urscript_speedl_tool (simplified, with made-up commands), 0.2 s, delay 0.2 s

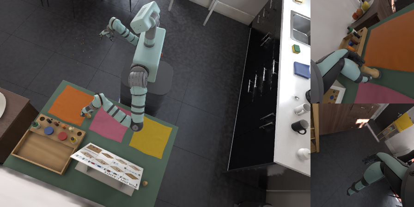R -172 1293 1161, 15 99 -3, -97 16 18, 81, tips 13 -10 103, 18 89 104, 3 90 105. L -237 1332 504, 0 100 0, 90 0 43, 38, tips 13 -14 104, 17 -65 105, 3 -65 105. Base. Camera 2214, 17 89 42, 98 -19 0

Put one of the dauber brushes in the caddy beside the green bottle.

right: speedl(in_tool([0.000, 0.000, 0.000, 0.00, 0.00, 0.00]), a=5)
right: rq_move(0)
right: set_thumb([0.000, 0.000, 0.000])
right: set_index([0.000, 0.000, 0.000])
right: set_middle([0.000, 0.000, 0.000])
left: speedl(in_tool([-0.003, 0.006, -0.001, 0.00, 0.00, 0.00]), a=5)
left: rq_move(134)
left: set_thumb([0.000, 0.000, 0.000])
left: set_index([0.000, 0.000, 0.000])
left: set_middle([0.000, 0.000, 0.000])
set_base([0.000, 0.000, 0.00])
